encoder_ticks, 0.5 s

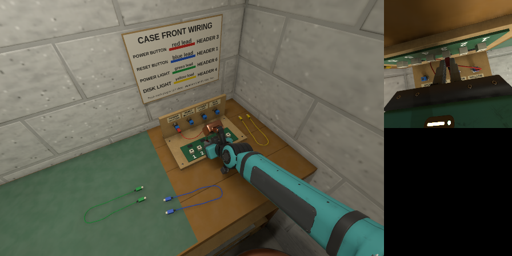R joints -13 -14 129 18 10 -19, 647 145 54, 79 23 -56, -28 96 0, 11. Camera 161 283 658, 70 -10 -71, -19 -98 -5
1903,1889,3510,2249,2163,1828,11

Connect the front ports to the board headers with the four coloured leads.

1903,1888,3510,2258,2160,1820,28
